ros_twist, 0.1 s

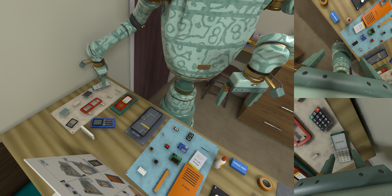R -8 -512 862, 0 1 -100, -86 -52 0, 52. L 343 60 1086, 0 0 -100, 0 -100 0, 110. Base. Camera 709 -303 1483, -69 7 -72, 3 100 7

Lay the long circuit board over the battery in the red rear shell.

right_twist: {linear: {x: 0.011, y: -0.004, z: -0.032}, angular: {x: 0.00, y: 0.00, z: 0.00}}
right_gripper: {position: 0.057}
left_twist: {linear: {x: 0.000, y: 0.000, z: 0.000}, angular: {x: 0.00, y: 0.00, z: 0.00}}
left_gripper: {position: 0.110}
cmd_vel: {linear: {x: 0.000, y: 0.000}, angular: {z: 0.00}}
